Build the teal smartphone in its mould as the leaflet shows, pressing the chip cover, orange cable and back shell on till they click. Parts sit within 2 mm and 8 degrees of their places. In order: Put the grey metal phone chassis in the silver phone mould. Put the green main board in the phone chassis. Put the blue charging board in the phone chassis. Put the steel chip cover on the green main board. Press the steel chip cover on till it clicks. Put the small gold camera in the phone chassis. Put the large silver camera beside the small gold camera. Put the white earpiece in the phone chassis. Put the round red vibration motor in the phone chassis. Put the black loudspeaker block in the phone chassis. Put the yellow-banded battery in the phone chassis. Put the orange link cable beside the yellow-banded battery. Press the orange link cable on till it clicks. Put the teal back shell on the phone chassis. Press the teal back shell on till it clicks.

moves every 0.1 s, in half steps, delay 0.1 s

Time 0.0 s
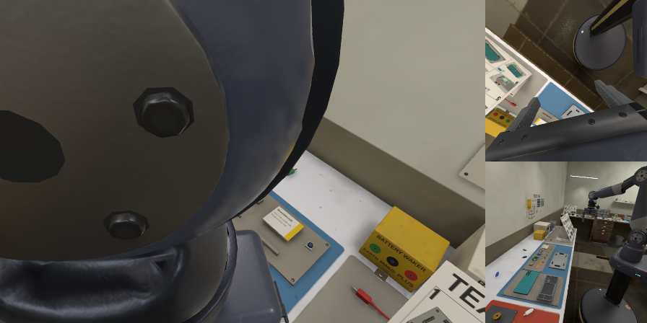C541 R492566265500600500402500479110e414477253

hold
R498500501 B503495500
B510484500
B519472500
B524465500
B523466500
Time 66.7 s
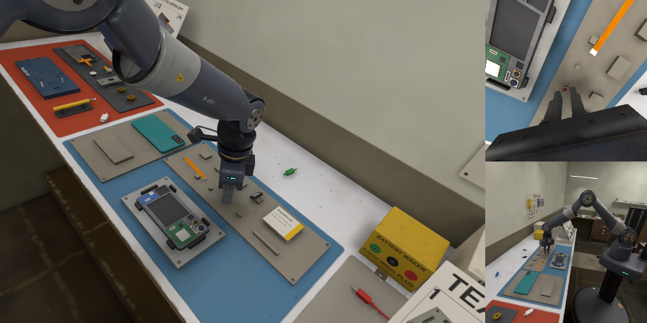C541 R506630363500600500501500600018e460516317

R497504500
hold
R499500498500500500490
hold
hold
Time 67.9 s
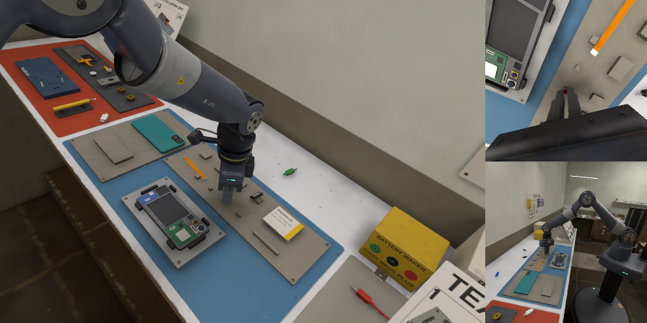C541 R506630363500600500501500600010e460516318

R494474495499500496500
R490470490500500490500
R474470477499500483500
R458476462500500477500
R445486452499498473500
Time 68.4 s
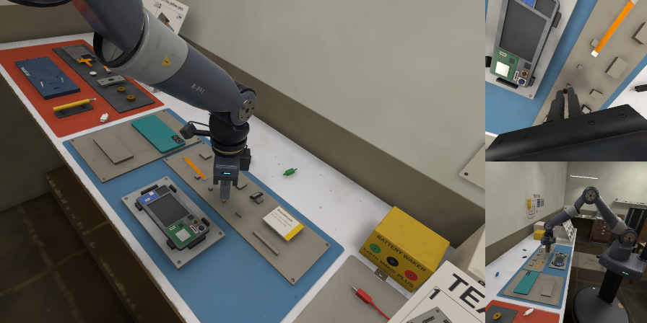C541 R502624359510600500501500600010e453506314

R440496448500498470500
R450508455500500474500
R460518465500500480500
R477520480500500487500
R489516493499500493500
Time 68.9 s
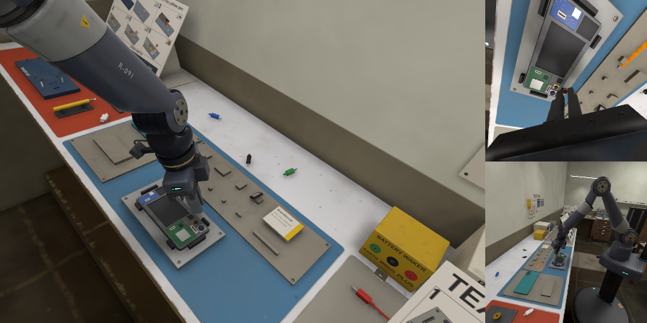C541 R490625348532595500501500600010e444498313

R498508497
R499504498
hold
hold
hold
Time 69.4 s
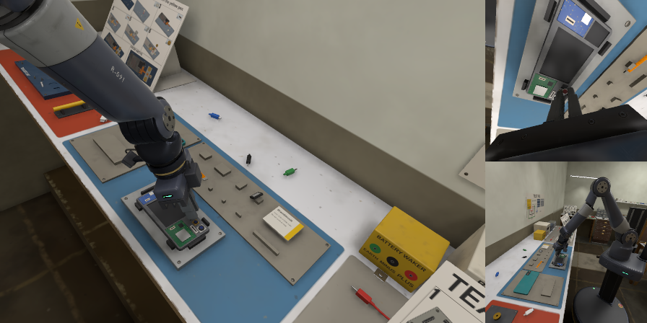C541 R489627348534594500501500600010e444499314

R502508499501502504500
R502516499500502510500
R502514499
R499504498
R493500498
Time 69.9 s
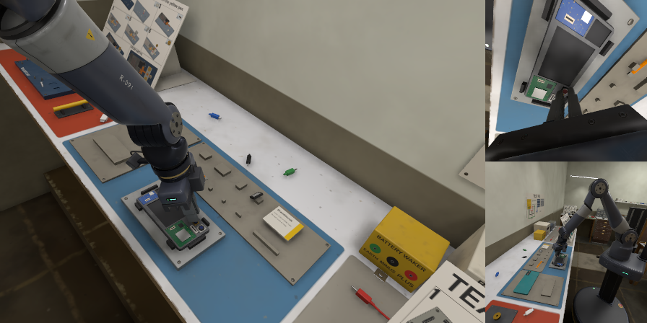C541 R489629347530595499502500600010e446501314

R490500497
hold
R497500500
hold
hold
R497500500500500500505
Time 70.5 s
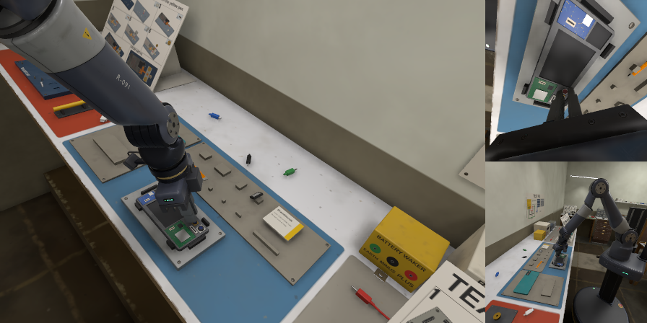C541 R488630347530595499502500600010e445500314

hold
hold
hold
R500496500
R500488500
R502482499497494500500
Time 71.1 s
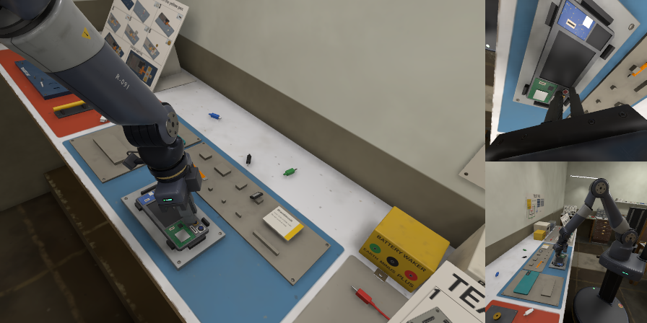C541 R488629347530595499501500600015e445500314

R503480500493486501500
R509480505487474500518
R517480512479462499500
R528480516472450499500
R537486522466438501500
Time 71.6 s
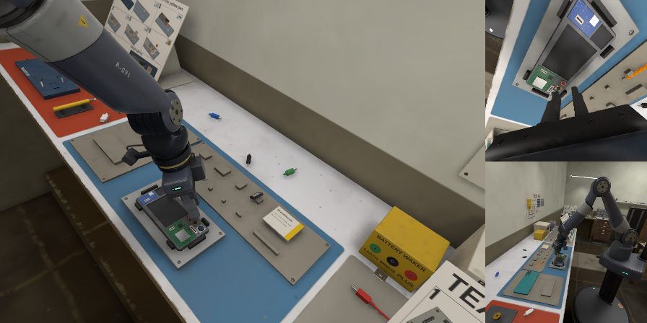C541 R490624349531595496483510598028e444499313

R542490525462432504500
R542492528461432505500
R544494527459432506500
R545498529458430507500
R545498529457432510500
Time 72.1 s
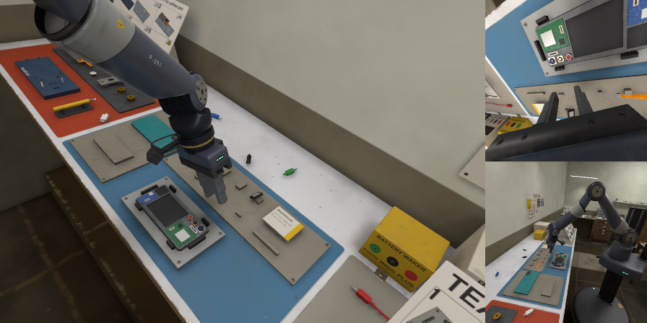C541 R502622357535592481427539556033e448508321

R544498527457432513500
R544500527457434516500
R544502527458434517500
R541504527458438517500
R538504523461442518500
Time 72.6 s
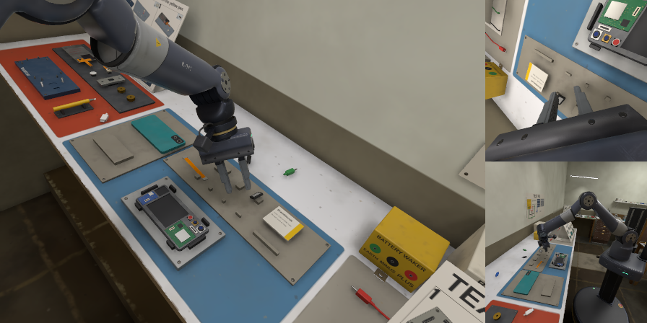C541 R514622365538587468408535485033e453522329

R533508520465450517500
R527510515473462514500
R517510509480472510500
R508506504488482507500
R503504500492490503500
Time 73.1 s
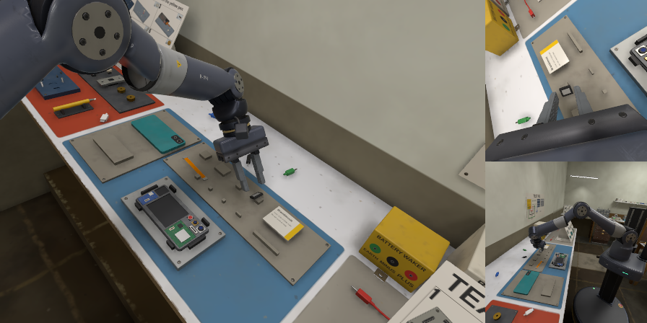C541 R521625369541582460417514445033e456534333

R500502500
hold
hold
R502506496496500495500
R504512492494502492500
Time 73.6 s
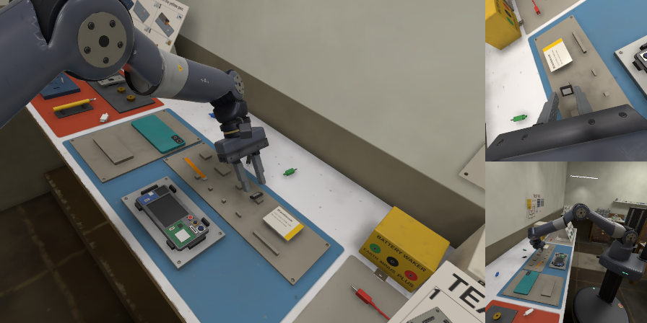C541 R522626369542580458419512443033e456535334

R505516491491502492500
R507512492491502492500
R504512492
R504506495
R502504493
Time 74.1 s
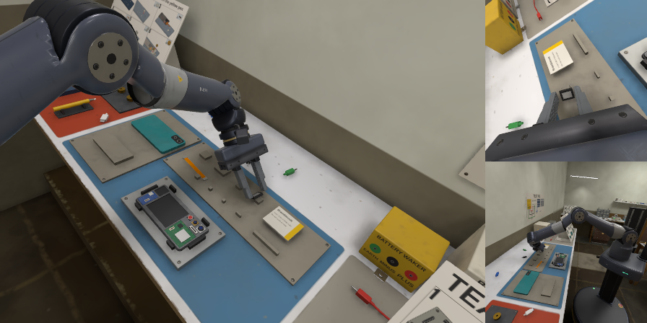C541 R524629368545576453419513443033e456540336

hold
hold
hold
R499498498500500500489
hold
hold
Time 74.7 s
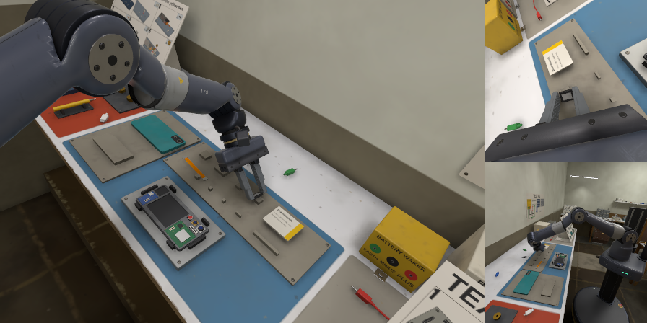C541 R524630367545576453419513443026e456540336

hold
hold
R499498498500500500495
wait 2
R499492498
R497482500
R492474499504500502500
R480472497506498508500
R461474495509496511500
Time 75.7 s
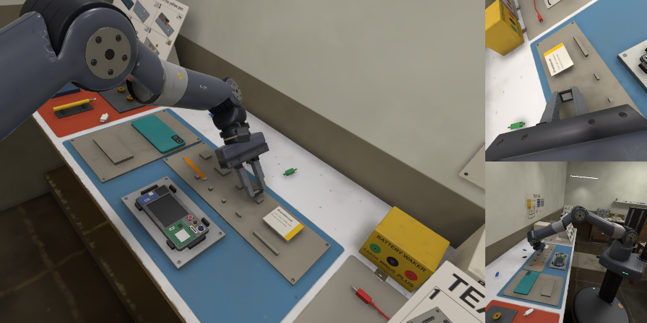C541 R523626367544577455419513443025e455535334

R442480494511496514500
R422484494516494518500
R411488493520492523500
R405492492520490525500
R403496492521490524500
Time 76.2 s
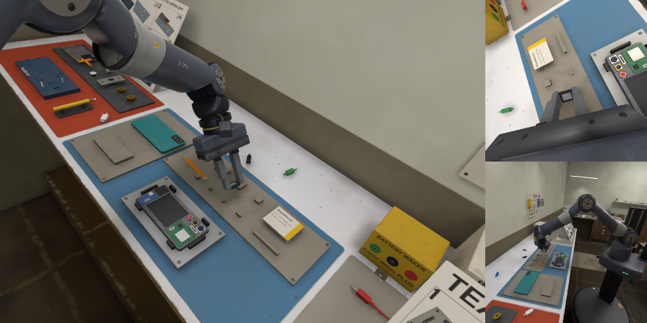C541 R507622366535587466421509440025e449519330

R403500492520490523500
R405502492522490521500
R411504493520490520500
R418508492519490518500
R435514495515492516500
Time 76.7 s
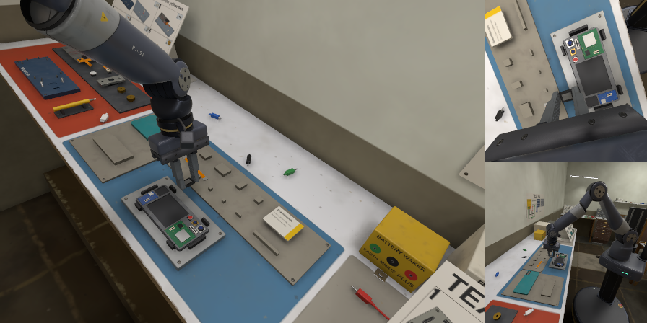C541 R481622364519597486426506433025e441504322

R451516495513494513500
R470516498509496508500
R486514498505498504500
R496510498
R500504500501500502500
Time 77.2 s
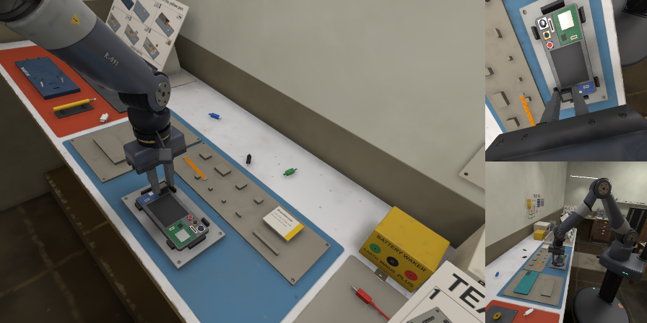C541 R470627363510599497429505430025e438501320

hold
hold
hold
R500506497498500497500
R500512497495500494500
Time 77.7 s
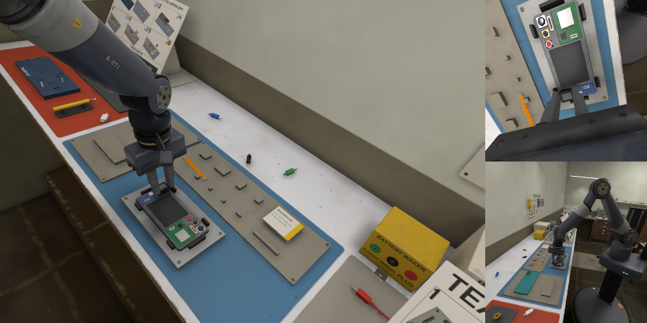C541 R470627363510599497428505430025e439502320

R500510500
R498504501498502497500
R494500499
R492500499501500502500
R496502498507498509500
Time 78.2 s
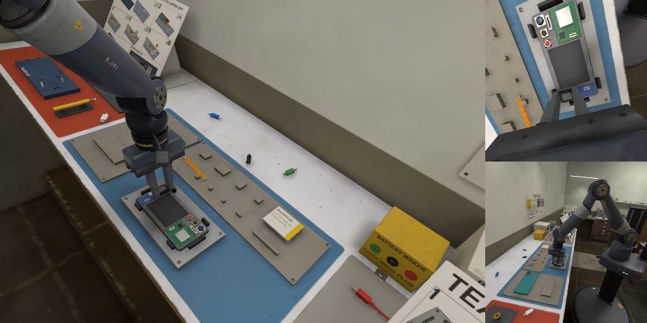C541 R470629363513599495428506431025e438503322

R499502498515498516500
R499502498511500511500
hold
hold
R497500500500500500510
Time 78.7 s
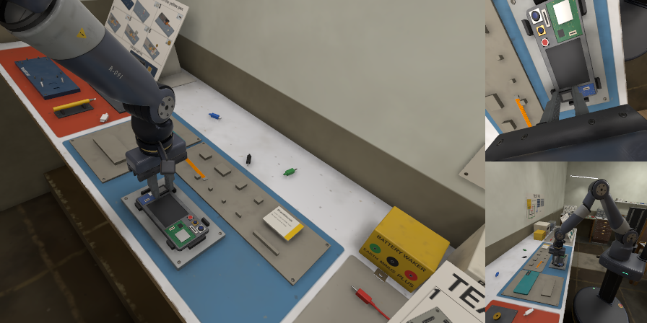C541 R470630363505600502428505431025e441503320

R497500500501500502504
hold
R502500499500500500500
R500498497
R499492498
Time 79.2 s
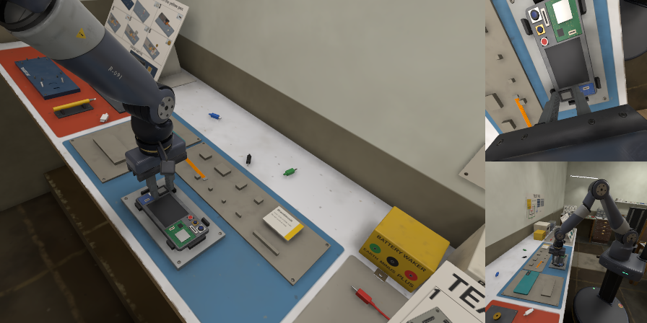C541 R469630363505600502428505431029e441503320

R502484499
R509476498
R521472494500500500536
R540476489
R560480486
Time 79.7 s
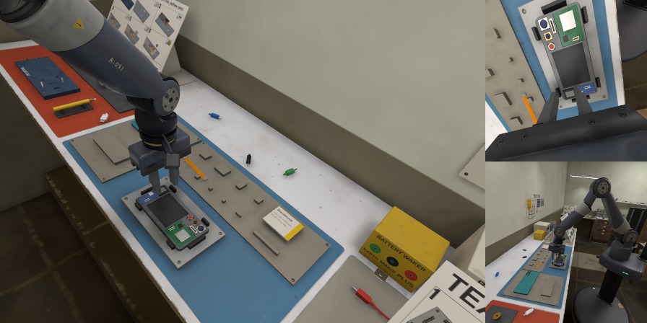C541 R474624362505600502428505431042e442500317

R579486482500500503500
R592490479
R597494478498500501500
R597494478498500501500
R597498478
